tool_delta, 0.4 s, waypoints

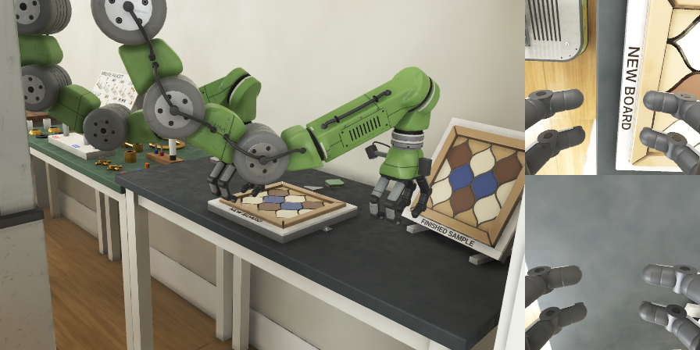R 281 365 933, 0 100 0, 74 0 67, 47, tips 19 -32 130, 18 32 130, -18 31 130, -18 -31 131. L -44 390 1105, 0 100 0, 71 0 70, 47, tips 18 32 131, 18 -31 130, -18 -32 131, -18 32 131. Base. Camera 463, 1 29 96, 100 -3 0

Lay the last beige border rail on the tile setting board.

R491499488500499500501t500500500i500500500m500500500r500500500 L505404473501500500501t500499500i500500500m500500500r500499500 B500500500
